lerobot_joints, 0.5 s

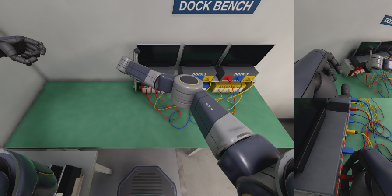R joints -20 75 -81 27 40 -91 162, 649 6 947, 52 9 -85, -17 -97 -20, 0, tips 11 37 106, 19 58 109, 7 45 62, -10 43 55, -22 42 51. L joints 67 72 -35 62 107 -103 9, 478 386 1227, -16 -82 -56, -98 19 0, 12, tips 18 -28 107, 17 -66 108, 6 -43 74, -10 -40 66, -21 -39 59. Torso joints 644. Base. Head 0 54. Camera 104 2 1495, 59 0 -81, 0 -100 0
{"right_j1.pos": -20.0, "right_j2.pos": 75.1, "right_j3.pos": -81.5, "right_j4.pos": 26.6, "right_j5.pos": 40.4, "right_j6.pos": -91.3, "right_j7.pos": 162.0, "right_grip.pos": 0, "right_thumb_x.pos": 11.3, "right_thumb_y.pos": 36.6, "right_thumb_z.pos": 106.0, "right_index_x.pos": 19.0, "right_index_y.pos": 58.0, "right_index_z.pos": 108.7, "right_middle_x.pos": 6.7, "right_middle_y.pos": 45.1, "right_middle_z.pos": 62.5, "right_ring_x.pos": -9.8, "right_ring_y.pos": 43.3, "right_ring_z.pos": 55.5, "right_little_x.pos": -21.8, "right_little_y.pos": 42.0, "right_little_z.pos": 50.6, "left_j1.pos": 66.6, "left_j2.pos": 72.3, "left_j3.pos": -35.1, "left_j4.pos": 61.6, "left_j5.pos": 107.0, "left_j6.pos": -102.8, "left_j7.pos": 8.5, "left_grip.pos": 12, "left_thumb_x.pos": 17.7, "left_thumb_y.pos": -27.9, "left_thumb_z.pos": 106.8, "left_index_x.pos": 17.4, "left_index_y.pos": -65.8, "left_index_z.pos": 107.8, "left_middle_x.pos": 6.3, "left_middle_y.pos": -43.5, "left_middle_z.pos": 74.0, "left_ring_x.pos": -10.2, "left_ring_y.pos": -39.7, "left_ring_z.pos": 65.8, "left_little_x.pos": -21.5, "left_little_y.pos": -39.1, "left_little_z.pos": 59.4, "t1.pos": 643.6, "forward.pos": 0.0, "left.pos": 0.0, "turn_left.pos": 0.0, "pan.pos": 0.1, "tilt.pos": 54.0}

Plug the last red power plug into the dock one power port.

{"right_j1.pos": -20.7, "right_j2.pos": 75.6, "right_j3.pos": -80.9, "right_j4.pos": 24.2, "right_j5.pos": 40.4, "right_j6.pos": -89.6, "right_j7.pos": 161.2, "right_grip.pos": 1, "right_thumb_x.pos": 20.9, "right_thumb_y.pos": 62.3, "right_thumb_z.pos": 87.3, "right_index_x.pos": 24.0, "right_index_y.pos": 32.1, "right_index_z.pos": 88.4, "right_middle_x.pos": 6.7, "right_middle_y.pos": 45.1, "right_middle_z.pos": 62.4, "right_ring_x.pos": -9.9, "right_ring_y.pos": 43.6, "right_ring_z.pos": 55.3, "right_little_x.pos": -21.5, "right_little_y.pos": 42.0, "right_little_z.pos": 50.6, "left_j1.pos": 66.4, "left_j2.pos": 72.3, "left_j3.pos": -35.1, "left_j4.pos": 61.2, "left_j5.pos": 106.9, "left_j6.pos": -102.7, "left_j7.pos": 8.3, "left_grip.pos": 12, "left_thumb_x.pos": 17.7, "left_thumb_y.pos": -28.0, "left_thumb_z.pos": 107.3, "left_index_x.pos": 17.9, "left_index_y.pos": -66.1, "left_index_z.pos": 107.8, "left_middle_x.pos": 6.3, "left_middle_y.pos": -43.6, "left_middle_z.pos": 74.3, "left_ring_x.pos": -10.4, "left_ring_y.pos": -39.8, "left_ring_z.pos": 66.0, "left_little_x.pos": -21.0, "left_little_y.pos": -39.6, "left_little_z.pos": 58.5, "t1.pos": 643.7, "forward.pos": 0.1, "left.pos": 0.0, "turn_left.pos": 0.0, "pan.pos": -0.1, "tilt.pos": 53.8}
